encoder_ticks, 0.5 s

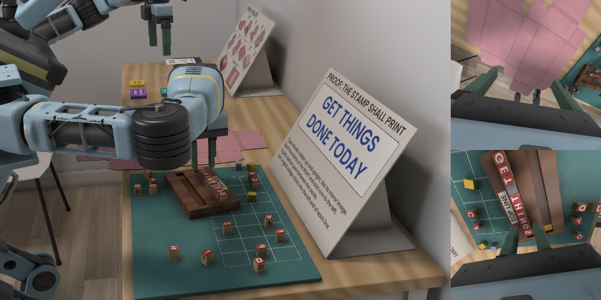R joints 125 48 -90 109 -88 91 -21, 499 -225 73, 1 0 -100, -99 13 -1, 30. L joints 136 26 -71 86 102 -115 65, 520 137 272, 0 0 -100, 0 -100 0, 110. Torso joints 326. Base. Camera 74 -1271 620, 38 83 -41, 91 -42 1
3476,2595,1025,3290,1048,3085,1804,30,3601,2346,1240,3031,3210,735,2788,110,326,0,0,2048

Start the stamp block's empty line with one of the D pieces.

3477,2799,1028,3284,1043,3096,1961,30,3602,2346,1241,3030,3211,733,2788,110,325,0,0,2048
